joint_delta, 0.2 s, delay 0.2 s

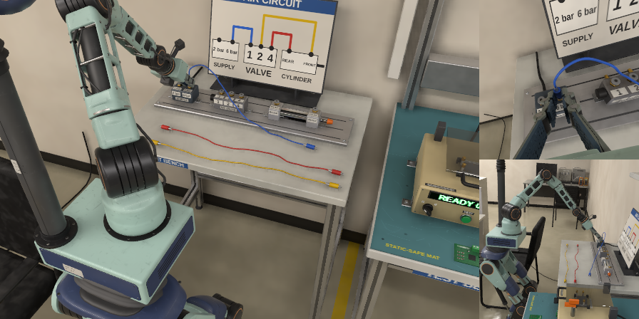R joints -48 44 -29 104 33 -4 -3, 670 220 88, 70 2 -71, 4 -100 1, 13. Torso joints 321. Camera -519 -489 911, 70 30 -65, 39 -92 -1

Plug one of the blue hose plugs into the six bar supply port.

R500500500499500501500514
